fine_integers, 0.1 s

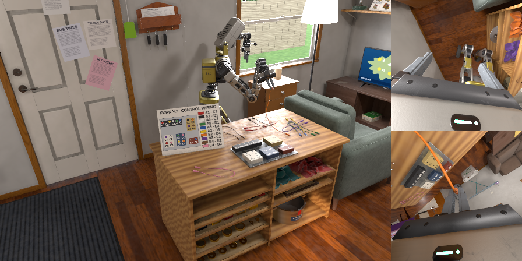R 360 -466 334, 27 -72 -64, 94 6 33, 10. L 283 288 349, 0 0 -100, 0 -100 0, 110. Base. Camera -98 -2383 990, -4 89 -45, 100 2 -5
35985,-46553,33350,16911,15486,-4099,1010,28303,28806,34869,-31405,-3,2,11000,0,0,0

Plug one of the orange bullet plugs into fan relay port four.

35173,-45320,38695,18100,14526,-3403,13,28281,28804,34867,-31415,-2,-3,11000,-3,4,0
